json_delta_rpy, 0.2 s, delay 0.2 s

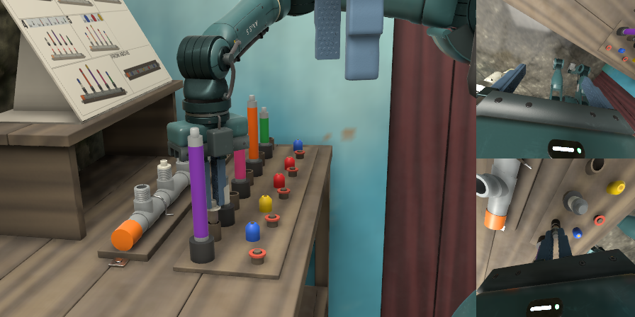R 488 -116 76, 0 0 -100, -87 -50 0, 11. L 368 224 321, 0 0 -100, 0 -100 0, 110. Base. Camera 453 629 365, -1 -96 -29, -100 2 -4

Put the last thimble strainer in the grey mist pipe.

{"right": {"position": {"x": 24.9, "y": -10.0, "z": 27.5}, "grip": 0.08}}
